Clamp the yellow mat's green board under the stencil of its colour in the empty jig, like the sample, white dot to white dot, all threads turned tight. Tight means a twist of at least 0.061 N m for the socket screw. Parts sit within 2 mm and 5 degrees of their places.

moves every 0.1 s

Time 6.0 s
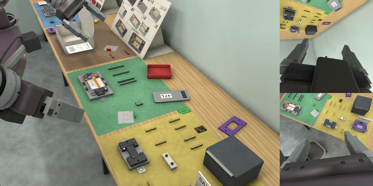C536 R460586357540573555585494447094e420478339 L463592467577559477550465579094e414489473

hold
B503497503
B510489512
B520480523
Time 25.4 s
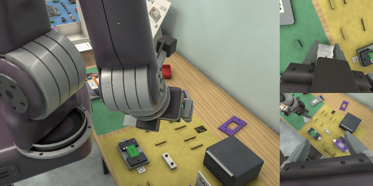C536 R510586354524573564596494472094e477478326 L500659435534594495486500401042e476534436

L505513497
L505515497500500501500
L504511498
L502506499
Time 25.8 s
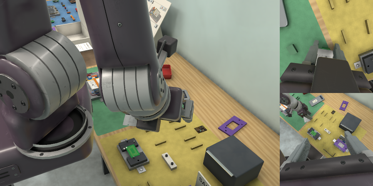C536 R510586354524573564596494472094e477478326 L503665434532594495486500401042e478540435

L501504500
L500502500
hold
L499500500
hold
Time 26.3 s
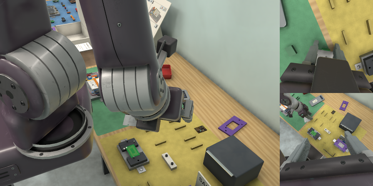C536 R510586354523573564596494472094e477478326 L503666434533594495486500401042e479542435

hold
L500499500500500500460
L500499499500500500460
L499500499500500500475
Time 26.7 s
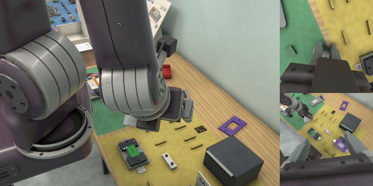C536 R510586354523573564596494472094e477478326 L503666434533594495486500401023e479542435

hold
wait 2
L499496501
L499491500
L501486498500499500500
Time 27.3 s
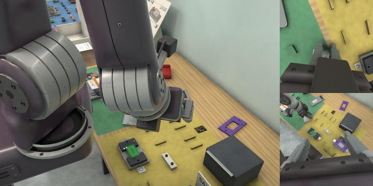C536 R510586354523573564596494472094e477478326 L503665434533594495486500401023e478540435

L503481494500497501500
L506475482500491502500
L508473469500486502500
L505478459500482502500
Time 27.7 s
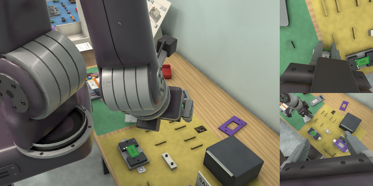C536 R510586354523573564596494472094e477478326 L506654427531595500500500400023e477530425

L501486453500480501500
L498497450500478499500
L494506451500478497500
L494507461500483496500
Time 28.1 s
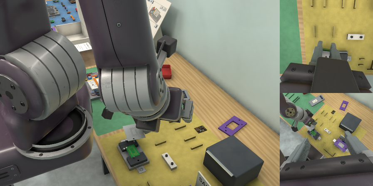C536 R510586354524573564596494472094e477478326 L505652406530595512532502405023e478528401

L495505473499488497500
L497503487499494498500
hold
hold
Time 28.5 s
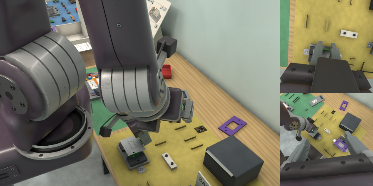C536 R510586354524573564596494472094e477478326 L504653399532594515543500410023e477530393

hold
L499506500500500501500
L498511500
L499510500
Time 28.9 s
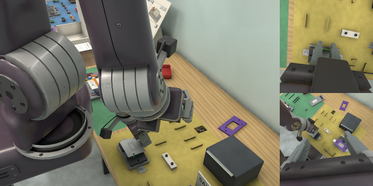C536 R510586354524573564596494472094e477478326 L504656399531594515543501410023e478533393

L499508500500500500500
L499507501
L500505501
L499504501
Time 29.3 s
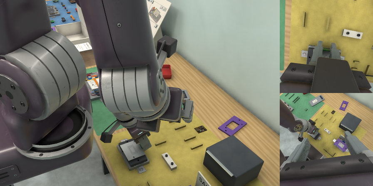C536 R510586354524573564596494472094e477478326 L504660399531594515543501410023e479536392

L499503500
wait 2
L499500501
hold
L499500501500500500510
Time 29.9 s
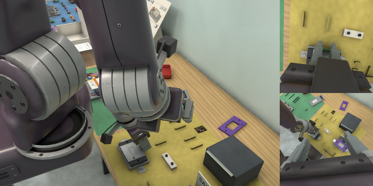C536 R510586354523573564596494472094e477478326 L504661398531594515543501410023e479537392

hold
hold
hold
hold
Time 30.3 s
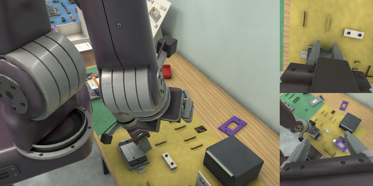C536 R510586354523573564596494472094e477478326 L504661399530594515543501410033e479537392

hold
R499495501500500500476 L499496500
R501492503499498499500 L499492501
R507498510496493496500 L499487502
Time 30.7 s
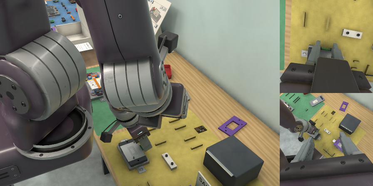C536 R511585354523574564596492474070e476477327 L504658399531594515543501410033e478535392

R514507518494487492500 L500482505499499500500
R521518525492480487500 L503477515497496500500
R526526529489476484500e535517512 L504473527494493500500
R529530532488474483500e541519518 L505470536492491500500
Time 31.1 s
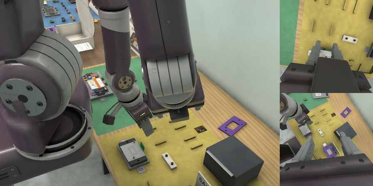C536 R521594365518579559596472508070e486482331 L505647406530595511549495413033e477526400

R530532534488473482500 L504468543491490500500
R529532534488473481500 L500469542492491499500
R528532533487472481500 L496472536493492498500
R528531532488472481500 L492481524495494499500
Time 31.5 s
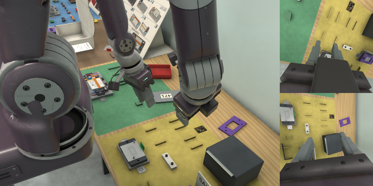C536 R535610380516585550572455553070e501494342 L506635423531595503559483421033e463515419

R530531531488472481500 L491490514498496500500
R532533531487471481500 L494496506
R532533532487471482500 L498500502500499500500
R532532532487470483500
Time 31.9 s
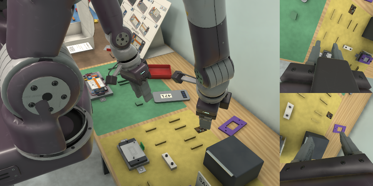C536 R549625394517590541528456585070e510509355 L504633425531595503562482423033e456515421

R532530532487470483500
R530523532487471483500
R529516531486471484500
R528511528487473486500
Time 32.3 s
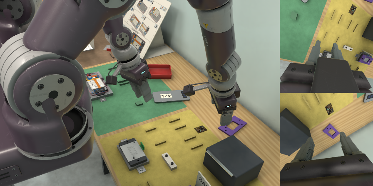C536 R562635407521593531478474594070e519520368 L504633425531595503562482423033e456515421

R525510525489476489500
R522515523490479490500
R518522520492482492500
R516530518493483493500
